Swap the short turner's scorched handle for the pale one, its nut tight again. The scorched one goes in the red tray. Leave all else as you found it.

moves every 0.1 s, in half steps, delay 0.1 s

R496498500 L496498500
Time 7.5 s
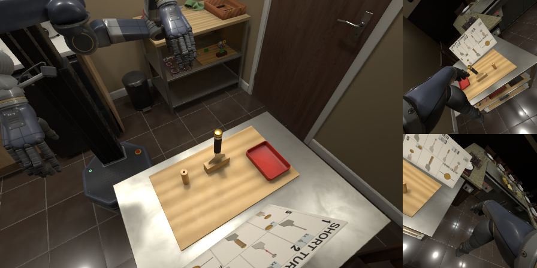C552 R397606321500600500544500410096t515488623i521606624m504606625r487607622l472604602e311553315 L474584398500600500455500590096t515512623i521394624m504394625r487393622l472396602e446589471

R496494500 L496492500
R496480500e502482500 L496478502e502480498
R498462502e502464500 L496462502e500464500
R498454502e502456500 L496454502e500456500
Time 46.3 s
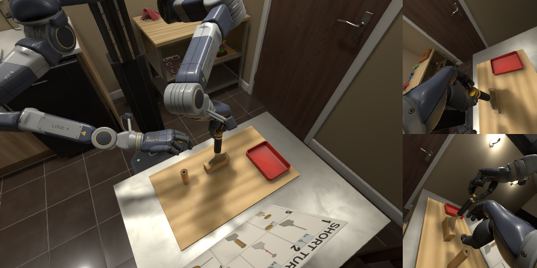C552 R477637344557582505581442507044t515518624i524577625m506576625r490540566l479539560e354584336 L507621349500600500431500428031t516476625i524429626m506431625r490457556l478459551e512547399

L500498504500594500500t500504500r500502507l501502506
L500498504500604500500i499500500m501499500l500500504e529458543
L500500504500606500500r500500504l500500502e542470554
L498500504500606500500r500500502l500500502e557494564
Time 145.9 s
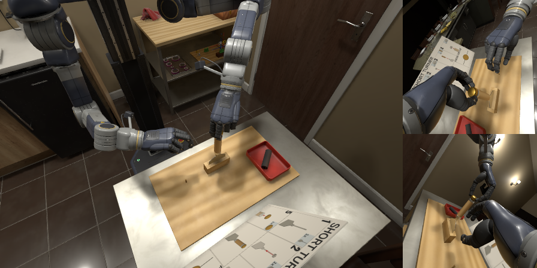C552 R477637345557582505582443507044t515517625i524576626m506576626r490540566l479539560e377638389 L508622349500600500544500590020t516471624i524436625m506437625r490457555l478458551e543561446

L496498502500584500500e491560457
Re502500496 L498498502500592498500
L498498500500602498500e475520416
Re501504494 L496498500500608500500
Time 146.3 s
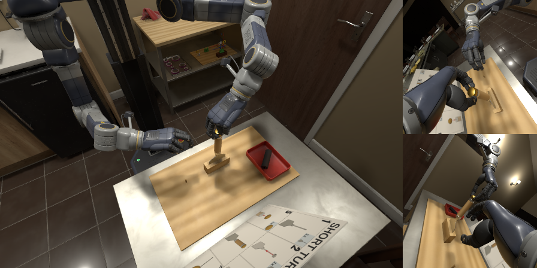C552 R477637345557582505582443507044t515517625i524576626m506576626r490540566l479539560e377639389 L508622349500600500591500542020t514471624i524436625m506436625r490457555l478458551e540571433

L498498500500608498500
L496498502500594498500
L496498502502570498500
L498496502502542498500
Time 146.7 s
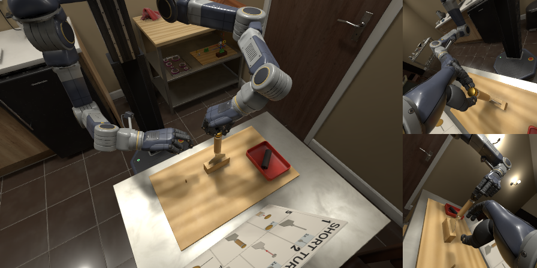C552 R477637345557582505582443507044t515517625i524576626m506576626r490540566l479539560e377639389 L507622349499600499597501475020t514471624i524436625m506436625r490457555l478458551e531570415

hold
hold
L500498504500500498500
Lt501483495
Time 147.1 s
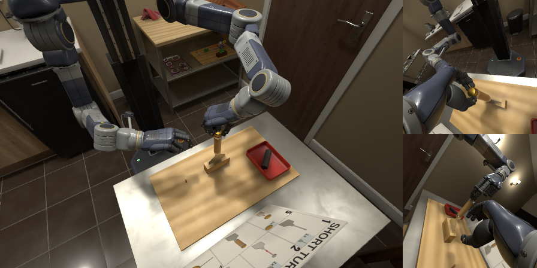C552 R477637345557582505582443507044t515517625i524576626m506576626r490540566l479539560e377639389 L508622349500600500595500468020t514471624i524436625m506436625r490457555l478458551e529570413

hold
hold
hold
Le495514494
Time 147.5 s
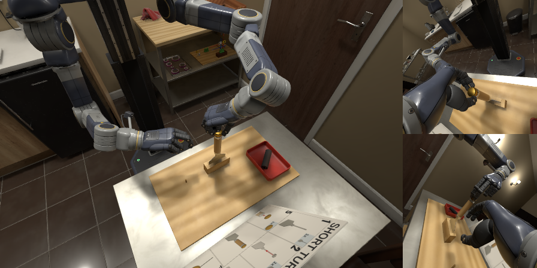C552 R477637345557582505582443507044t515517625i524576626m506576626r490540566l479539560e377639389 L508622349500600500595500468020t514471624i524436625m506436625r490457555l478458551e529570413

Lt501486496i499507498m500507497e493526495
Lt500494499i499503499m500503499
L498498502500498500500t500501500i500499500m500499500
Lt500502500i500498500m500498500e500492498
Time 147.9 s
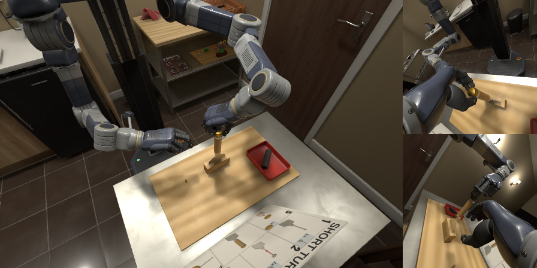C552 R477637345557582505582443507044t515517625i524576626m506576626r490540566l479539560e377638389 L508622349500600500595500468022t514472624i524435625m506436626r490457555l478458551e529573413

L498498502500494500500t500503500i500497500m500497500
L500498502500478500500t500504500i500496500m500496500
L500498502500460500500t500506500i500494500m500493500r500502504l500501503
L498500502500434500500t501504500
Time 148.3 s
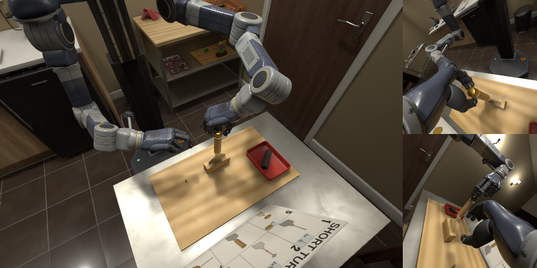C552 R477637345557582505582443507044t515517625i524576626m506576626r490540566l479539560e377639389 L508621349500600500599500484031t514477624i524431625m506430626r490457556l478459551e532573417

L498500504500410500500i500497500r500502507l501502506
L498498504498398500500r500500504
L498496502498396500500r500500504l500500503e535506597
L498496500498400500500r500500502l500500502
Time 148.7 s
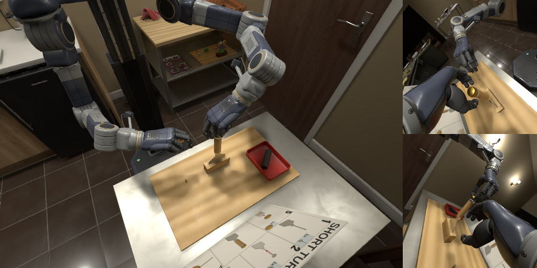C552 R477637345557582505582443507044t515517625i524576626m506576626r490540566l479539560e377639389 L508622349501600500584499554037t515479624i524428625m506427626r490459563l479461557e540577436

L496498500498406500500r500500502l500500502
L496498500498412500500r500500502e513466547
L496498502498418500500
L496500502498422500500r500501501e503470508
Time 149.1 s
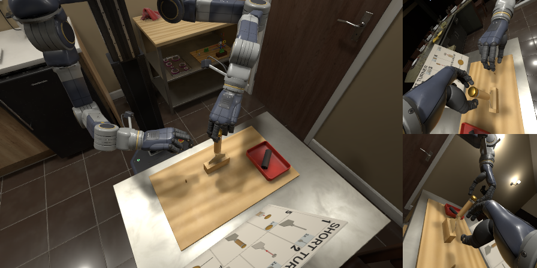C552 R477637345557582505582443507044t515517625i524576626m506576626r490540566l479539560e377639389 L508621349501600500533500594037t515479624i524428625m506427626r490459565l478461559e543570447

L496500500500422502500r500501501
L498498500500422502500
L498498500500420500500
L498498500500412500500e487486437
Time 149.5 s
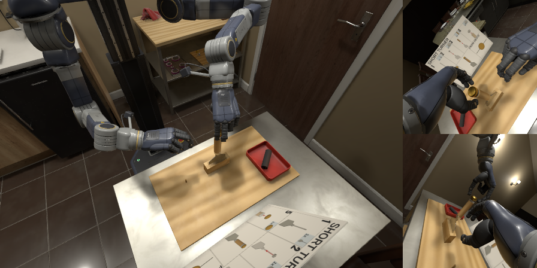C552 R477637345557582505582443507044t515517625i524576626m506576626r490540566l479539560e377638389 L508622349500600500475500597037t515479624i524428625m506427626r490460566l478461559e543567442

L498498500500404500500
L498498500500398498500
L498498500500394498500e457506398
L498498500500394500500e447506399
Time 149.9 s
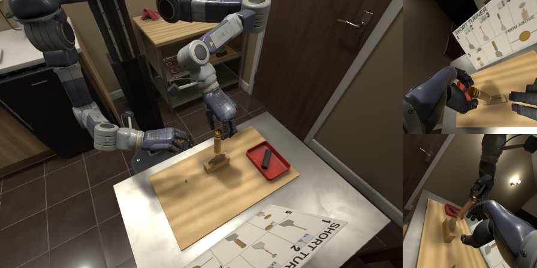C552 R477637345557582505582443507044t515517625i524576626m506576626r490540566l479539560e377639389 L508621349500600499416500554037t515479624i524428625m506427626r490460566l478461559e536567424

L496500502502394500500e446484407
L496502504504396500500e439452416
L498500502502396500500e434436425
L498498502500394500500e435438441
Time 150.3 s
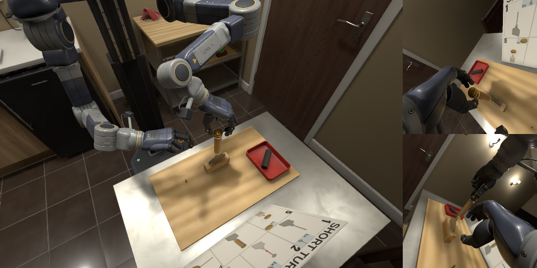C552 R477637345557582505582443507044t515517625i524576626m506576626r490540566l479539560e377639389 L508622349500600500402500478037t515479624i524428625m506427626r490460566l478461559e524558406

L498496502500398500500e436448451
L498494502500418500500e450468463
L498496502500442500500e465486476
L500500502500468502500
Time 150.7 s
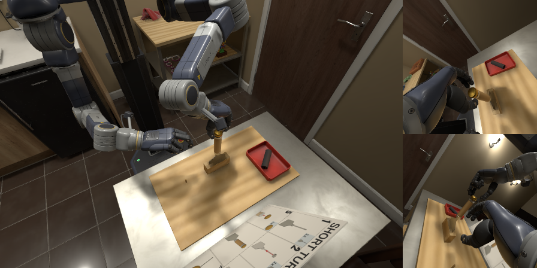C552 R477637345557582505582443507044t515517625i524576626m506576626r490540566l479539560e377639389 L508621349501600500434501425037t515479624i524428625m506427626r490460566l478461559e513550398

hold
hold
L498498504
hold
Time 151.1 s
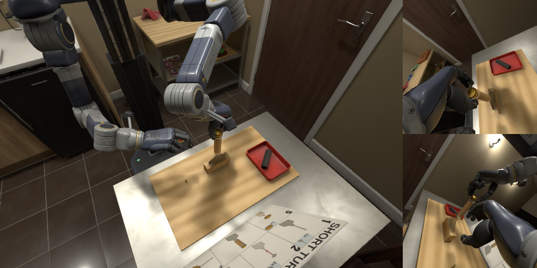C552 R477637345557582505582443507044t515517625i524576626m506576626r490540566l479539560e377639389 L508621349500600500437500422037t515479624i524428625m506427626r490460566l478461559e513551398

Lt500496500i500504500m500505500
Lt500495500
Lt500495500i500504500m500506500
Lt500496500i500504500m500506500
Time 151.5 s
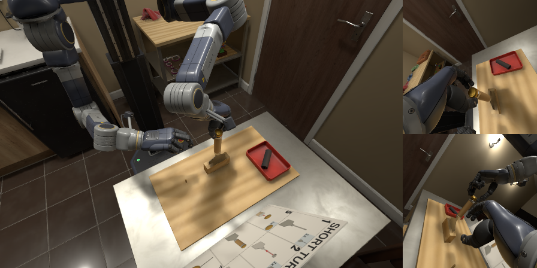C552 R477637345557582505582443507044t515517625i524576626m506576626r490540566l479539560e377639389 L508621349500600500437500422028t515475624i524432625m506432626r490460566l478461559e513551398

Lt500496500i500504500m500506500
Lt500501500i500504500m500506500
Lt500501500i500504500m500501499
Li500505500
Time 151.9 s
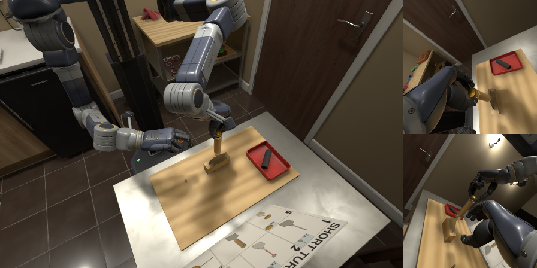C552 R477637345557582505582443507044t515517625i524576626m506576626r490540566l479539560e377639389 L508621349500600500437500422024t515475625i524436625m506436626r490460566l478461559e513551398

Li500505500
Lt500493499i499501499m500504499
Lt501485496i499504498m500507498r500500498l501500498
Lt502478494i498508497m500510497r500500497
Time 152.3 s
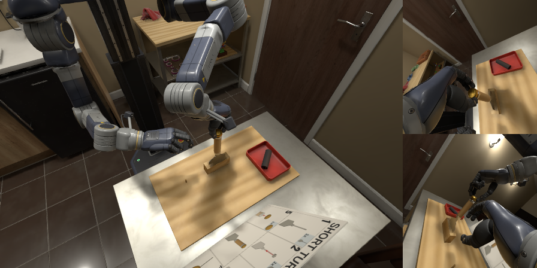C552 R477637345557582505582443507044t515517625i524576626m506576626r490540566l479539560e377639389 L508621349500600500437500422022t515474624i524437625m506437625r490460566l479461559e513551398

L498500502500504500500t502481494r500500497l501500497e494492497
L498500502500522500500t501486497i499507498m500509497r500500497e492474501
L498498502500544500500r500500497l500500498e497464508
L498498502500572500500r500500497l500500498
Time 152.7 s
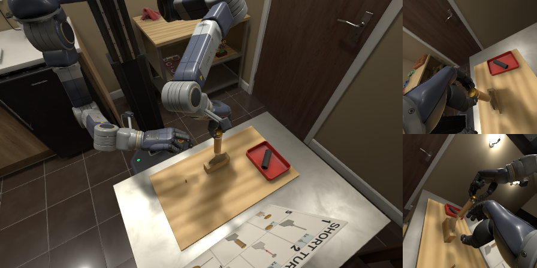C552 R477637345557582505582443507044t515517625i524576626m506576626r490540566l479539560e377639389 L508621349500600500425500434021t516473624i524437625m507437625r490460562l479460556e512546399

L500500502500594500500t500485496m499508497r500500497l500499498
L500500502500602500500i498508498r500500497l500499498
L498500502500602500500t500482494i498509497m499509496l500499498
L498500504500602500500t500480494i498510497m500510496r500499498l500499498e557494566
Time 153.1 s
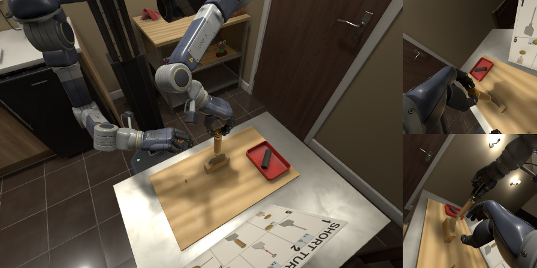C552 R477637345557582505582443507044t515517625i524576626m506576626r490540566l479539560e377639389 L508621349500600500400500502021t516473624i524437625m506437625r490460558l479459553e520539409

L498500502498604500500t500479493m500511495l500499498
L500500502498604500500r500499499e566518587
L500500504500602500500r500499499e566536593
L500500502500600500500e560554594
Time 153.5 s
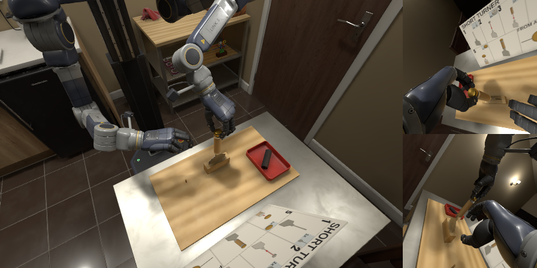C552 R477637345557582505582443507044t515517625i524576626m506576626r490540566l479539560e377639389 L507621349500600501431500572020t516473624i523437625m506438625r490459557l478458551e534542427

L500500502500598500500
L502500502498588500500t499480494r499499499
L502500502498574502500e522544554
L502500500500568502500
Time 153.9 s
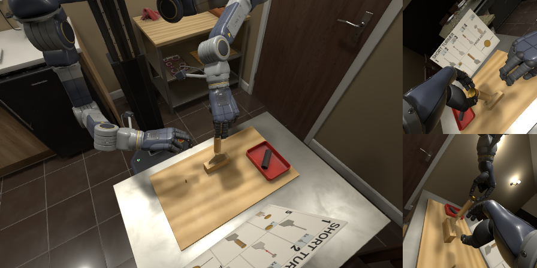C552 R477637345557582505582443507044t515517625i524576626m506576626r490540566l479539560e377639389 L507621350501600500490500600020t516473624i523438625m506438625r490458556l478458551e541551443

L502500500500568500500
L502500500500568500500
Re500498498 L500500502500566502500e504554498
L498500502500572502500
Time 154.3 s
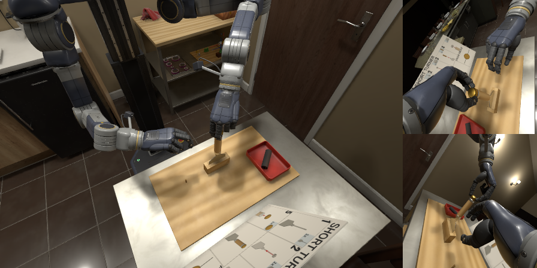C552 R477637345557582505582443507044t515517625i524576626m506576626r490540566l479539560e377639389 L508621349500600500540500592020t516473624i523437625m506438625r490458556l478458551e543561446

L498500500500582500500e494554464
L498500500500586500500
L498500500500586500500
L498500502500582500500e476514428
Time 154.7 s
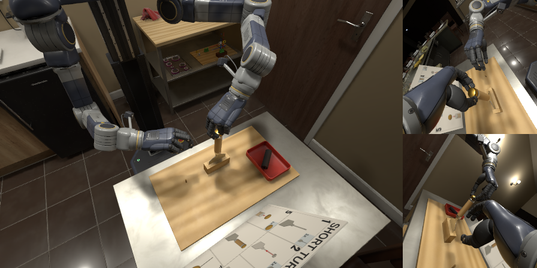C552 R477637345557582505582443507044t515517625i524576626m506576626r490540566l479539560e377639388 L508621349500600500586500551020t516473624i523437625m506438625r490458556l478458551e541571436

L498500502500572498500t498480494r500499500
L498500502500562498500t497483495i499509497m500509496
L496500502500556500500t497485496i499507498m500508497
L498500502500552500500t497483495i499508497m500509496e472490445
